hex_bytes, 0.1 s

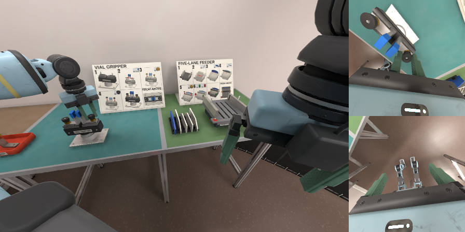R 147 183 99, 0 100 0, 93 0 -37, 110. L -373 313 413, 0 100 0, 71 0 71, 25. Base. Camera 1269, 0 61 79, 100 0 0

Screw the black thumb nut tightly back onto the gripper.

8008008008008008000007F57FC80081280FAAAFFF800800800
